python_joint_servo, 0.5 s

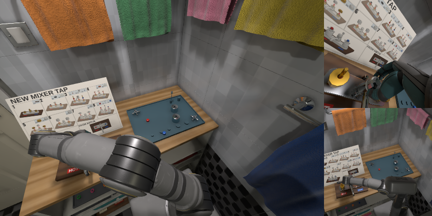R joints -68 26 -23 90 -30 60 91, 436 295 106, 0 1 -100, 87 -49 0, 30, tips 14 17 104, 20 60 105, 5 59 105. Torso joints 467. Base. Camera 13 123 623, 65 -32 -69, -45 -90 0
arm.servo_j([-1.189, 0.447, -0.400, 1.579, -0.526, 1.053, 1.594])
arm.gripper.move(0.030)
arm.move_thumb(0.014, 0.017, 0.104)
arm.move_index(0.020, 0.060, 0.105)
arm.move_middle(0.005, 0.059, 0.105)
torso.move(0.467)
base.move(0.000, 0.000, 0.000)

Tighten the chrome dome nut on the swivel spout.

arm.servo_j([-0.717, 0.194, -0.068, 1.891, -0.072, 0.422, 0.136])
arm.gripper.move(0.034)
arm.move_thumb(0.013, 0.016, 0.104)
arm.move_index(0.020, 0.061, 0.105)
arm.move_middle(0.005, 0.062, 0.105)
